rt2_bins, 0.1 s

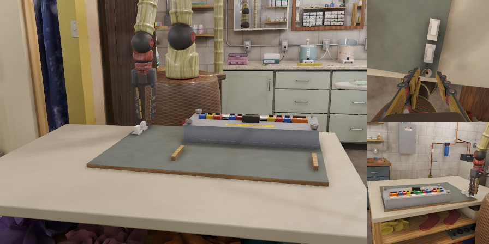R 355 -192 65, 0 0 -100, -19 -98 0, 38. Camera 1852 -234 410, -96 12 -25, 13 99 -3

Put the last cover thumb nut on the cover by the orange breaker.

0 128 128 122 128 128 129 182
